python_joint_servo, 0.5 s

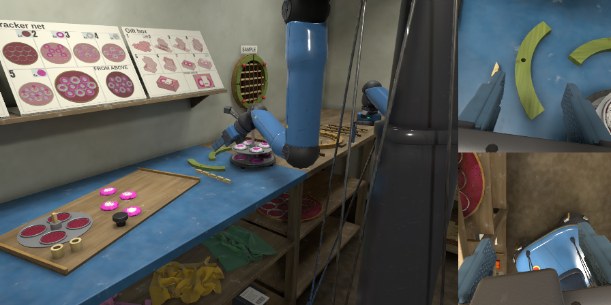R joints -3 24 85 0 -108 28, 572 -187 857, 0 0 -100, -42 -91 0, 94. L joints 18 -8 114 -29 -66 -144, 466 445 876, 45 61 -65, 79 -61 -2, 64. Torso joints 670. Base. Camera -789 405 1233, 95 1 -30, 0 -100 -1
right.servo_j([-0.057, 0.411, 1.479, 0.002, -1.886, 0.493])
right.gripper.move(0.094)
left.servo_j([0.314, -0.144, 1.995, -0.507, -1.144, -2.505])
left.gripper.move(0.064)
torso.move(0.670)
base.move(0.000, 0.000, 0.000)

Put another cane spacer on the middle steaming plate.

left.servo_j([0.583, -0.087, 1.902, -0.574, -1.151, -2.425])
